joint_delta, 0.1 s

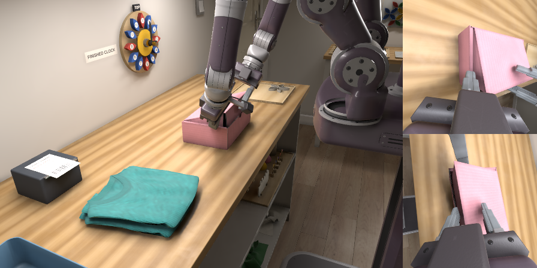R joints -12 13 37 111 -75 -25 -5, 419 -18 114, 30 48 -83, 94 2 35, 53. L joints 6 32 14 124 -78 -31 69, 429 117 88, 30 -47 -83, -15 -88 45, 0. Torso joints 731. Base. Camera 46 940 492, 41 -80 -43, -89 -45 -3

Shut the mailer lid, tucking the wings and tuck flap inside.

R500502508494510500491499 L498502502498503504497501 B500500500
